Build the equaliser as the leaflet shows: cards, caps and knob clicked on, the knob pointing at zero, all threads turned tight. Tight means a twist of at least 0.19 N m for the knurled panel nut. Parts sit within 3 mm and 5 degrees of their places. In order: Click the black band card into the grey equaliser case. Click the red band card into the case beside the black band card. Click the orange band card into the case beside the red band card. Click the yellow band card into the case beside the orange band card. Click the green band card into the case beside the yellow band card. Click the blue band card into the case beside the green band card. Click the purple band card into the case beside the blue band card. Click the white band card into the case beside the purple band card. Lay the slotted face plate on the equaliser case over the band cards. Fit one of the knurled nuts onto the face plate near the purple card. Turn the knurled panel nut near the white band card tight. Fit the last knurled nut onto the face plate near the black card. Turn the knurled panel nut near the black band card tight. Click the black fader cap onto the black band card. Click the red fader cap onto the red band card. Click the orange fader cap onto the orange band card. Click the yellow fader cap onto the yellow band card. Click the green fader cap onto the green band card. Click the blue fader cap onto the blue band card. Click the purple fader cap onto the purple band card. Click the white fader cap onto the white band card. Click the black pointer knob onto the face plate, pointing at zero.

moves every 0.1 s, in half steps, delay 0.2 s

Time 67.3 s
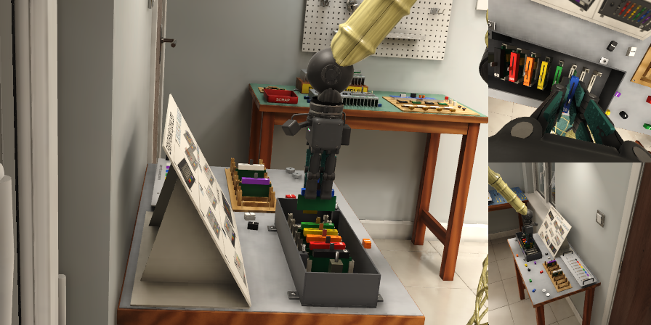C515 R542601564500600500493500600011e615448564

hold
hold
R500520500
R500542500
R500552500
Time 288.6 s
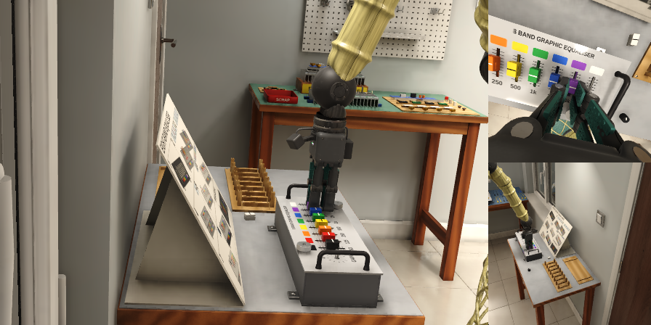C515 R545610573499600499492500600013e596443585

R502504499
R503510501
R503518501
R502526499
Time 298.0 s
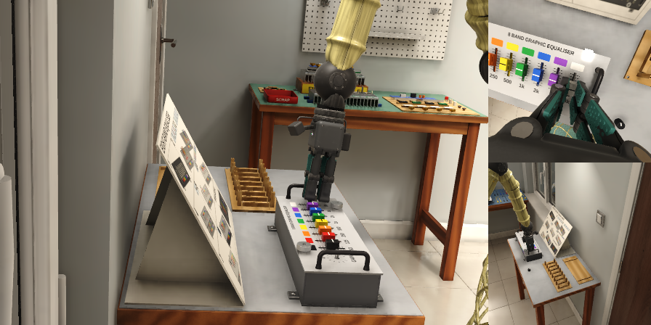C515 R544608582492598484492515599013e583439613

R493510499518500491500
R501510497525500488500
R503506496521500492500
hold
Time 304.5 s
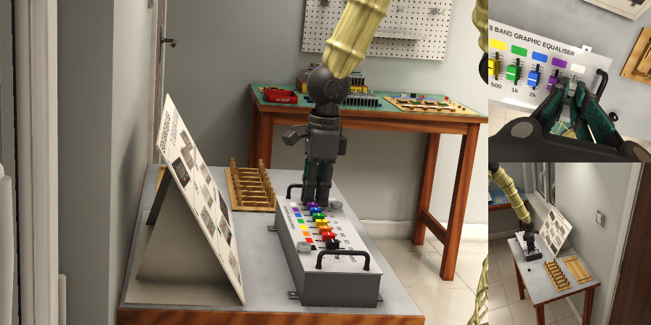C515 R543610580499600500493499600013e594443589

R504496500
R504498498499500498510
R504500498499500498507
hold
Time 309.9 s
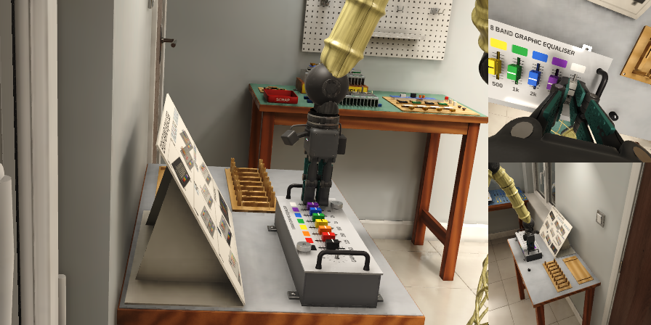C515 R544610580500600500493500600013e593443590

R502492499501500502510
R502492499501500502507
hold
hold
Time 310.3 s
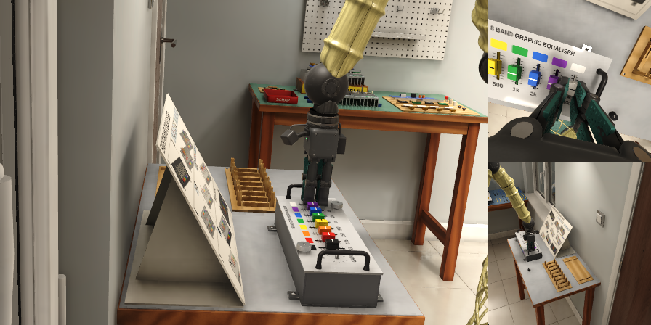C515 R543609580500600500493500600021e593443590

hold
hold
hold
hold
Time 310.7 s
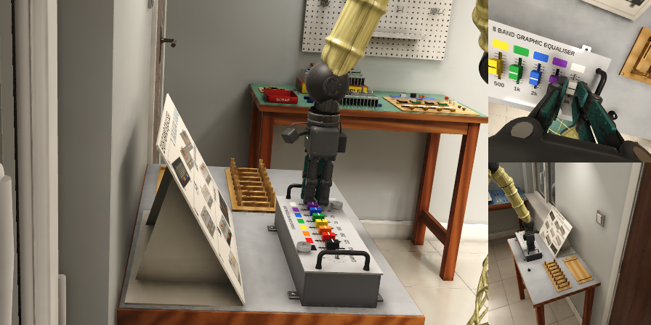C515 R543609580500600500493500600020e594442589

hold
R500502500
hold
hold
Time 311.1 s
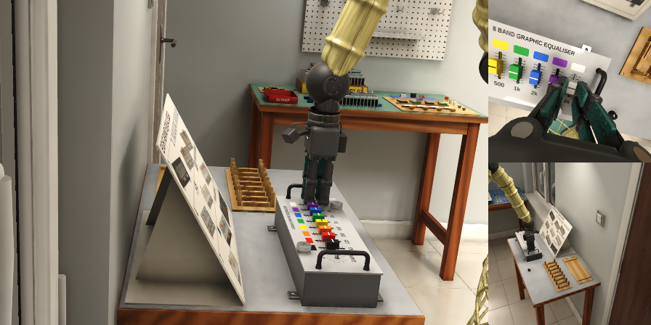C515 R544609580500600500493500600020e594442589

hold
R501478502e518488500
R502456504500498500500e537474504
R509436514500494500500e547460520
R514432531500490500518e549454534
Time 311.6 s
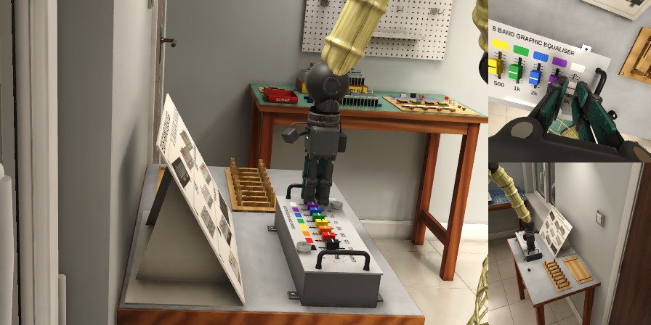C515 R543607581500600500493500600020e595441589

R520454552500482500500
R528484573500472500500
R532512587500468500500
R536532596500464500500
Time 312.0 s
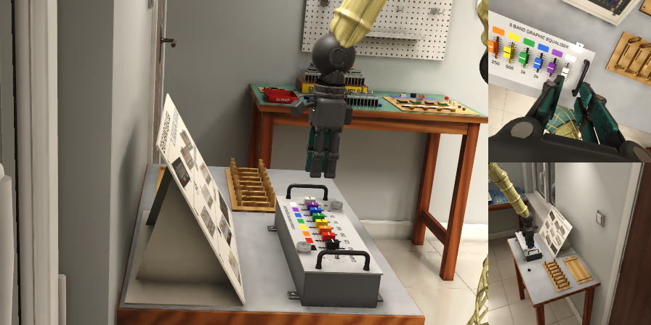C515 R546595587499600500484500599038e604432597

R539540597502464499500
R537544593502466499500
R531554576502470499500
R525562557501478502500
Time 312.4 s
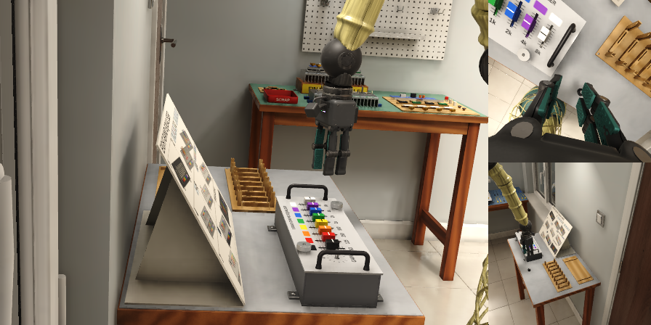C515 R554600608500600499459501591038e595430616

R513556532501488502500
R508544512
R504522503
hold
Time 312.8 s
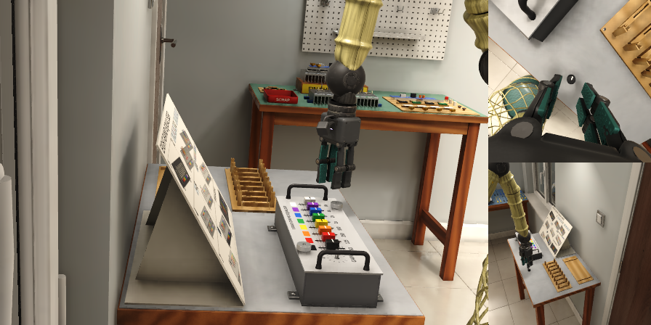C515 R559613621500600499444500583038e582437626

hold
hold
hold
R499524498500506500496
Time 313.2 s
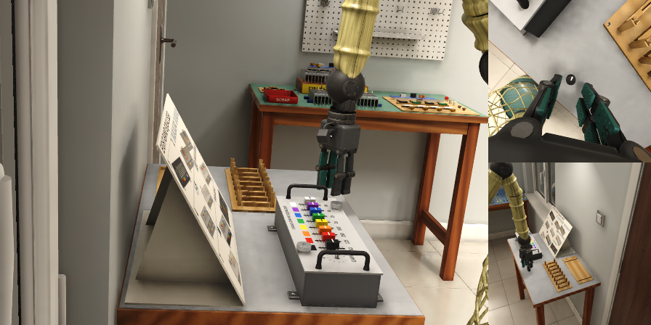C515 R559616621500600500444500583038e579440626

R500546496500512500500
R498552496
R499542498
R503522501500500500500
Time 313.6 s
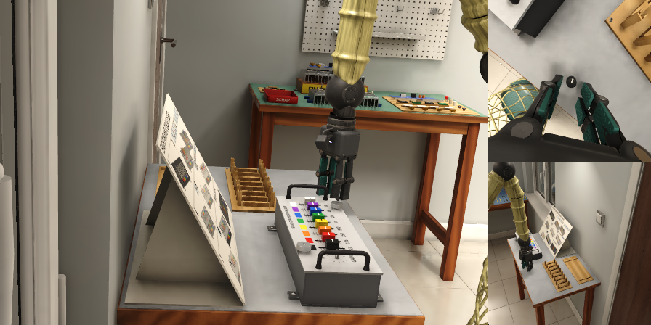C515 R559621621500600500448500585034e574444624

hold
hold
R500500500500500500466
hold
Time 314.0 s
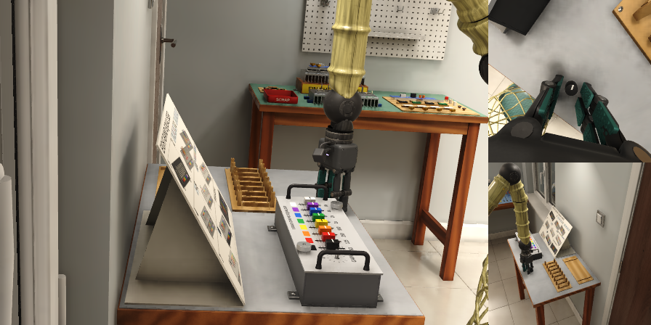C515 R559627621500600500448500586034e569449623

hold
hold
hold
hold
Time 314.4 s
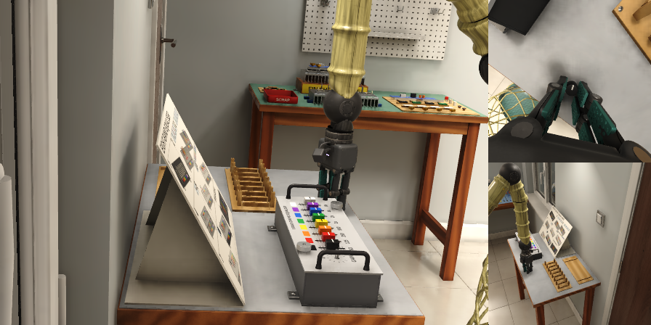C515 R559627621500600500448500586020e569449623

R500474500
R499446498
R503414496
R501396488500502500500
R497398466499506498500
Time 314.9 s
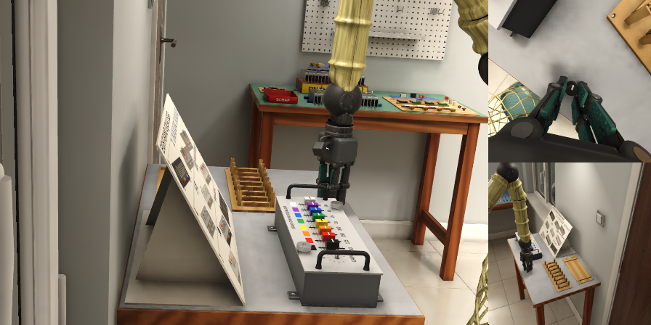C515 R559621621500600500448500586020e574444624

R495418438499508498500
R491452407498510496500
R488480384496514497500
R486496376494516496500
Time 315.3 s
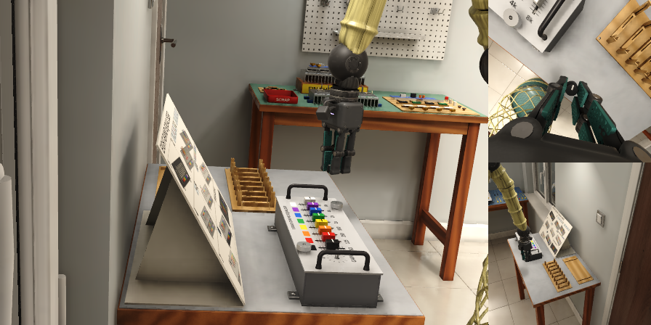C515 R558600614500600499452501588020e595429622

R488504375492516497500e504518434
R488506375493516499500e503522432
R489506373493516499500e504524434
R489506373493516499500
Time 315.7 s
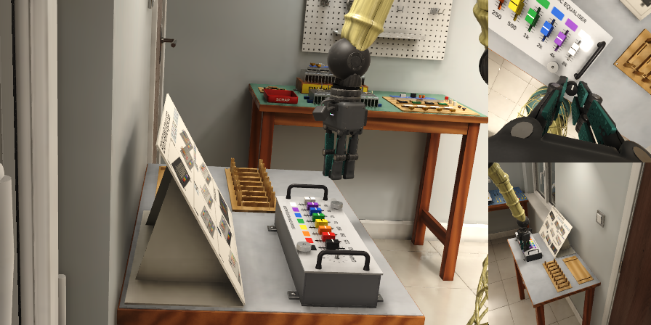C515 R556598588502600496462504592020e600430606

R488506375493516499500
R488506375493516499500
R488506375493516499500
R487506374493518499500
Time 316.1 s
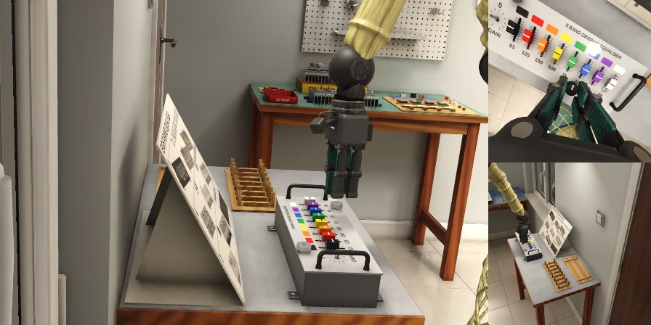C515 R553599560502600493473508596020e603436590

R488506375491518500500
R488506384491514500500
R489506401493512499500
R494514430496510500500
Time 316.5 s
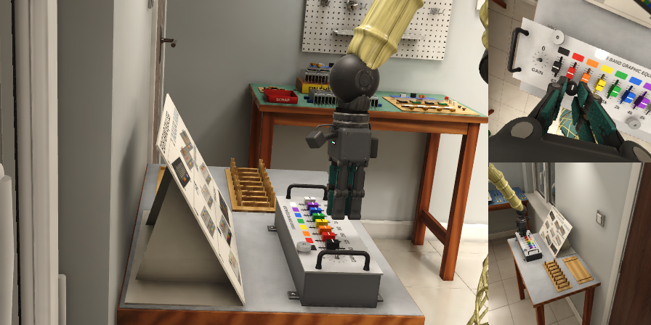C515 R551600533502599488486512598020e607443575

R496520460
R497514484498502501500
R498504496
hold
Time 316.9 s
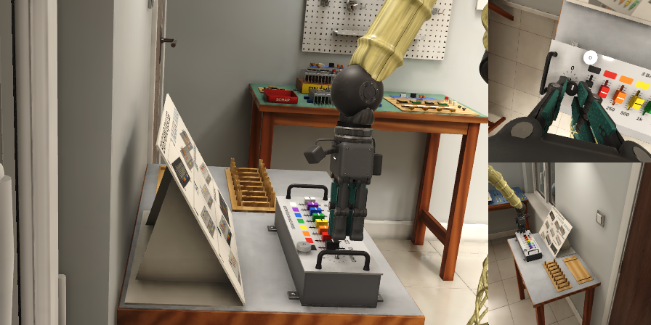C515 R549603517501599485492515599020e608450566

hold
hold
hold
R500506500
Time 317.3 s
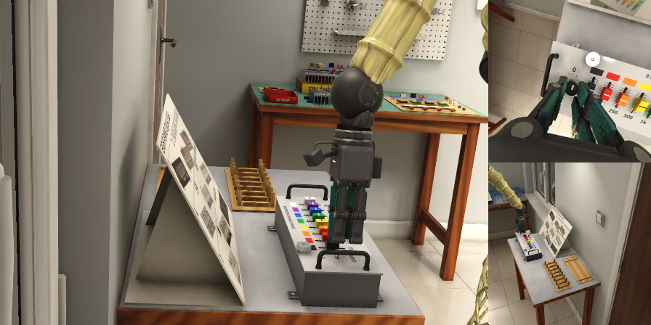C515 R549604516501599485492515599020e608450566

R502514499
R501518497
R501516497
R502510499
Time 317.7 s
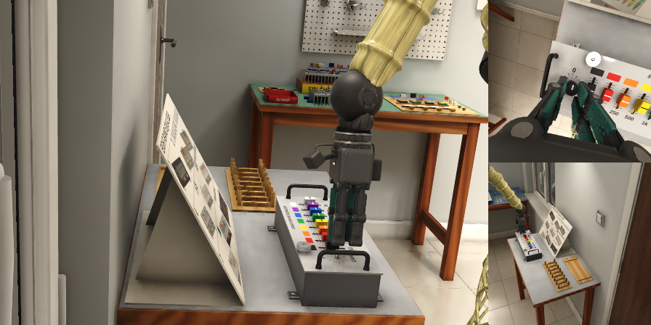C515 R549605516501599485492515599020e607451566

R502506499
R500504496
R501502493500502500500
R502502490
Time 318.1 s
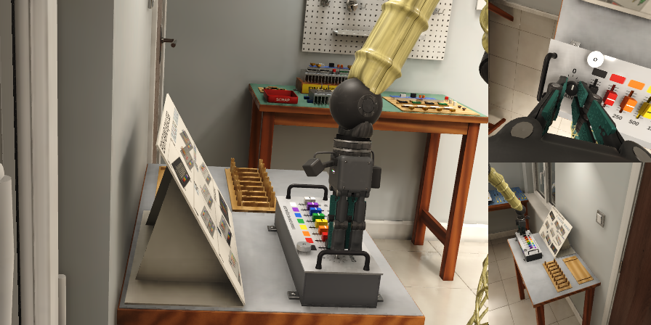C515 R549608516501599485492515599020e605453565

R502504490504500500500
R500508496518498500500
R501510497528500502500e577546415
R501506497521500503500
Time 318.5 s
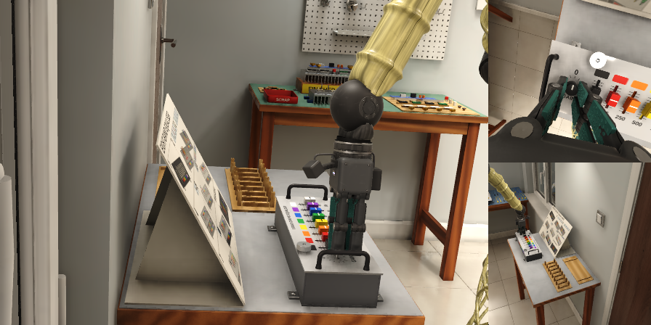C515 R549608515501599486493514599020e607454562

hold
hold
R501500502499500498510
R500500500500500500508
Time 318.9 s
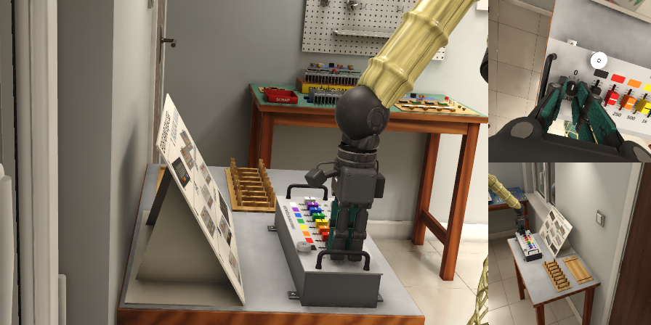C515 R549610514500600500493499600020e618460550

hold
hold
R501496502
R502482499
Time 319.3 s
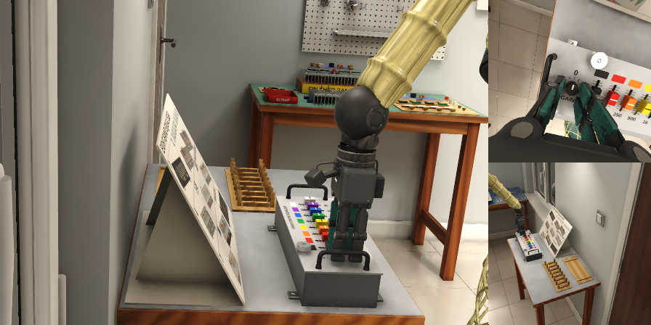C515 R549610514500600500493500600028e618460551

R502470499
R500476500
hold
hold
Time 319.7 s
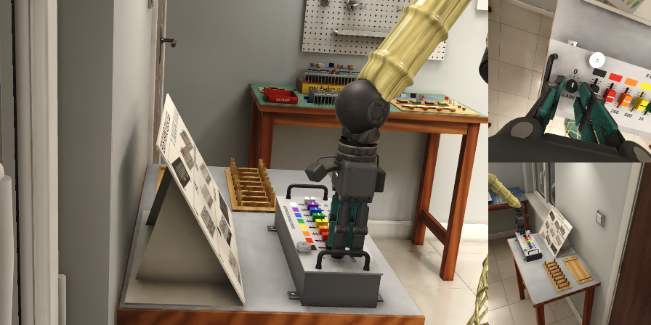C515 R549606514500600500493500600028e619458552

hold
R503498501500500500472
hold
R500500500
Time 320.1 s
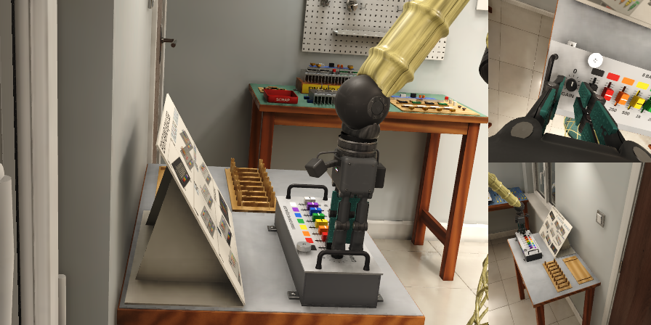C515 R549606514500600500493500600028e620458552

hold
R500502500
R500506500
R502512499
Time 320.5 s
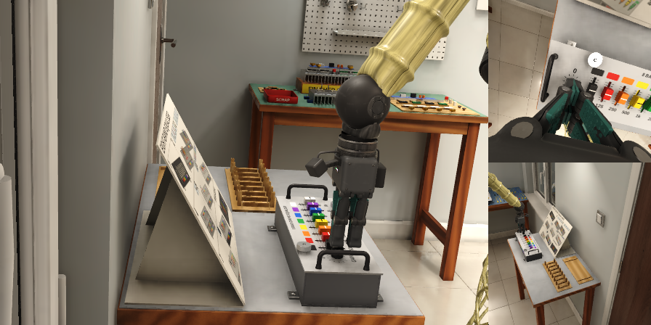C515 R549605514500600500493500600000e620458552

R502510499
hold
hold
R501514502
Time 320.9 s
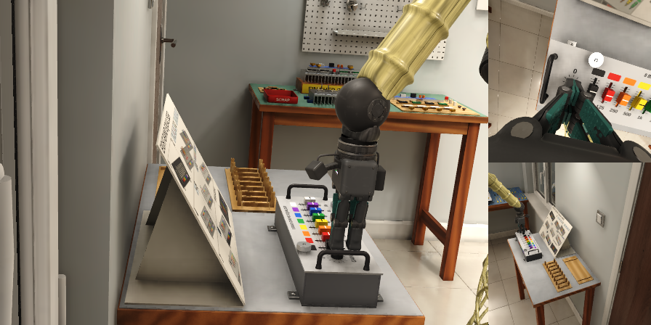C515 R549607514500600500493500600000e619458552

R501522502
R501530502
R503536501
R503538501503500496500
R501536502
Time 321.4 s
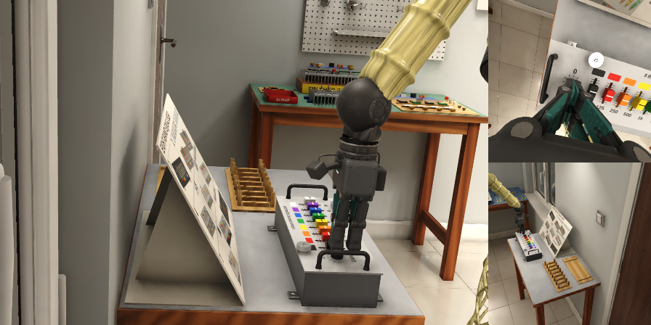C515 R549607514499600499493501600000e619459552

R501528502
R501520502
R501514502
R500508500
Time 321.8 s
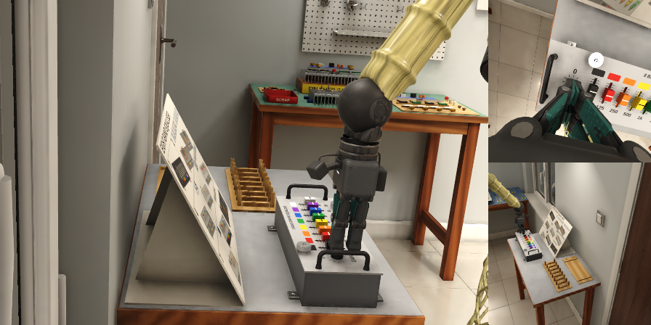C515 R549607514498600500493500600000e619459551

R500506500
hold
hold
R500500500
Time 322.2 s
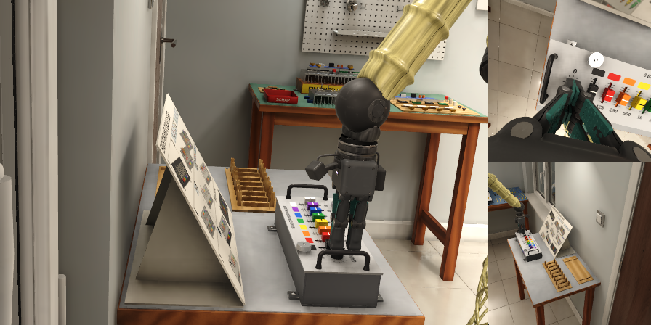C515 R549607514500600500493500600000e619459552

R500494500500500500524
hold
R503496501
hold
hold
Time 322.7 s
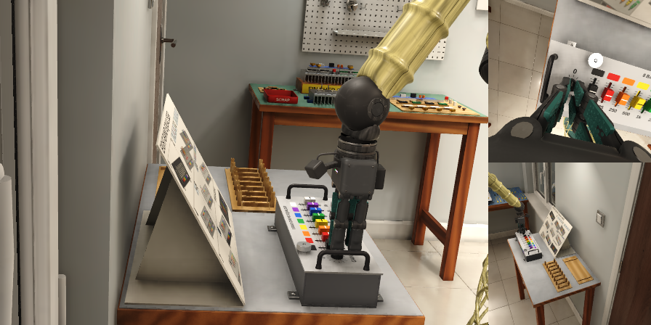C515 R549606514500600500493500600021e619458552

R500508500
R500516500
R500520500
R500518500
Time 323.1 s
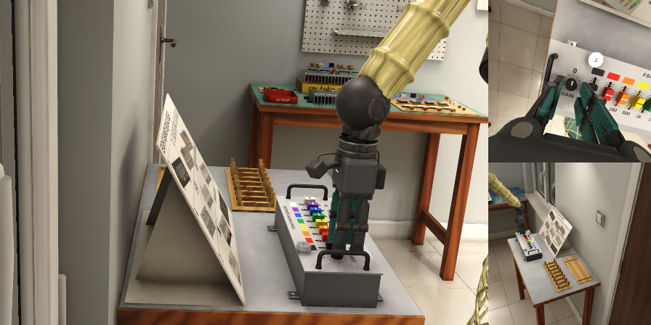C515 R549606514500600500493500600030e619458552

hold
hold
R500500500500500500470
hold
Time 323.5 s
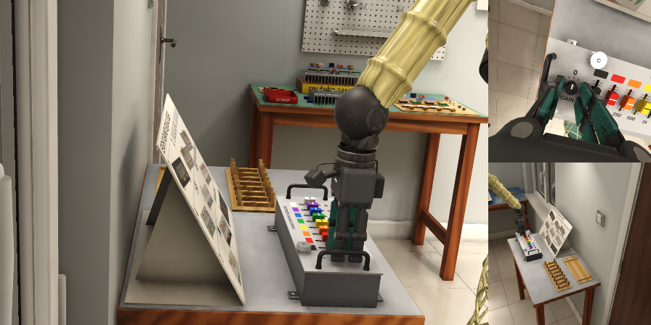C515 R549610514500600500493500600030e618460551

hold
hold
hold
hold
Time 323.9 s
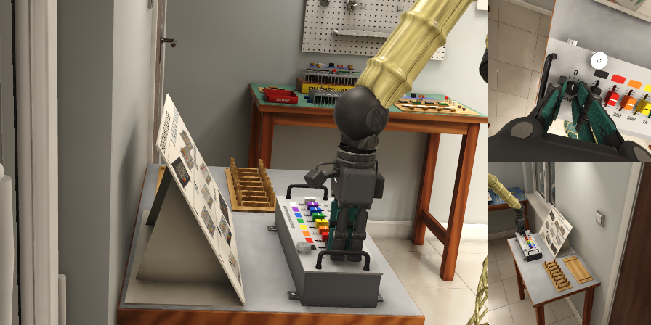C515 R549610514500600500493500600020e618460551

R501498502
R501496502
R501494502
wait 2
R501492502500502500510
R501492502500502500508
R502496499
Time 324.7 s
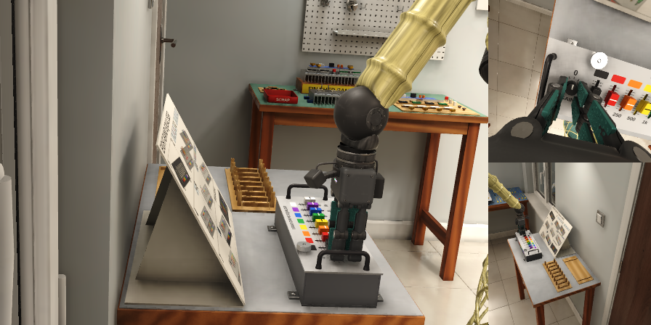C515 R549610514500600500493500600020e617460551

hold
hold
hold
hold
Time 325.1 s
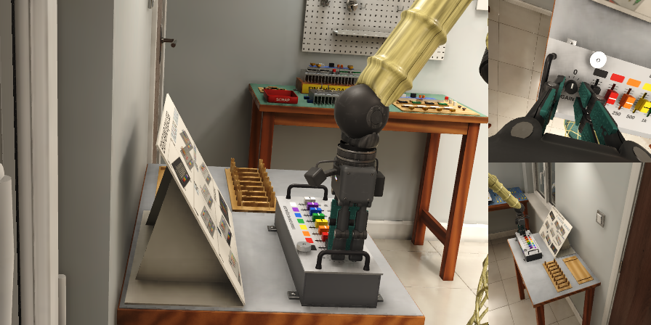C515 R549609514500600500493500600028e618460551

R500476500
R501452502500500500532
R501424506e536460521
R503406516500498500540e544450528
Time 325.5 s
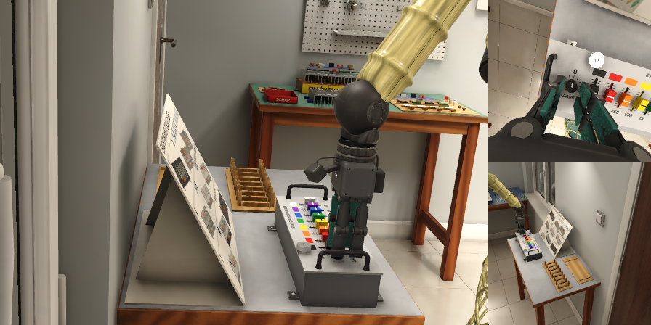C515 R549606514500600500493500600028e619459552

R506410541500498500536e538442544
R507422567e528438555
R509436584
R510450586
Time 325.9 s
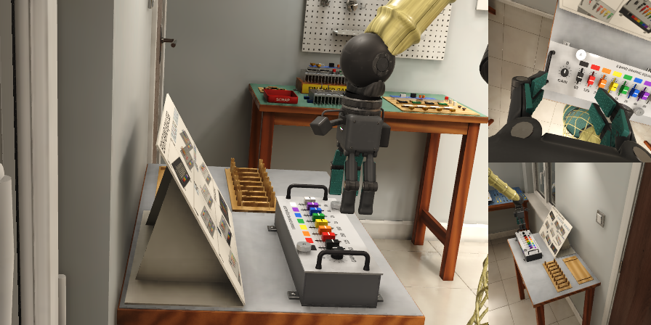C515 R550587521500600500492500600090e627448559

R507466567
R505478544
R503490521
R501496506
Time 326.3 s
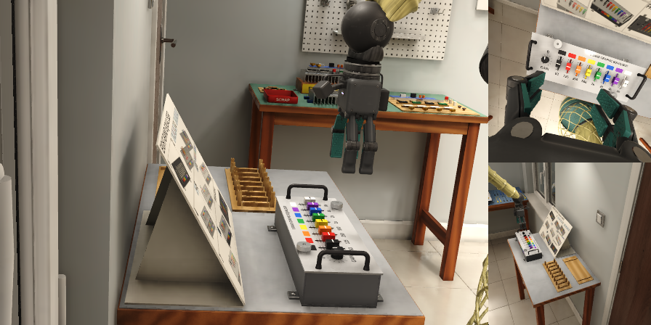C515 R552577537500600499493501600090e630436571

hold
hold
hold
hold
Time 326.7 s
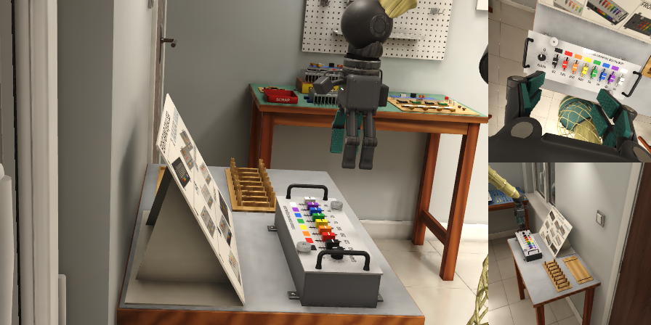C515 R552576539500600500493500600090e631435573

hold
hold
hold
hold
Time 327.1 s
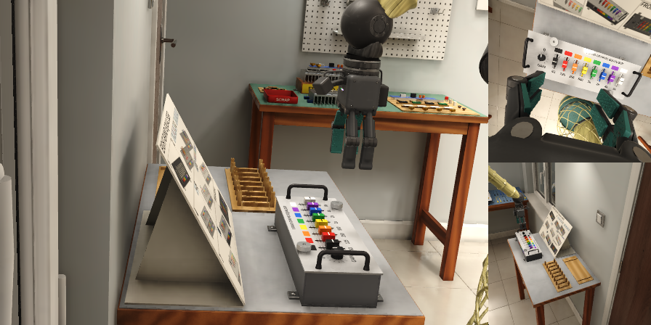C515 R552576539500600500493500600090e631435573

hold
hold
hold
hold
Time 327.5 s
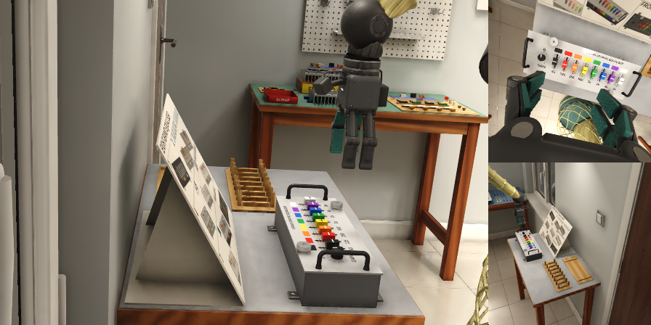C515 R552576539500600500493500600090e631435573

done
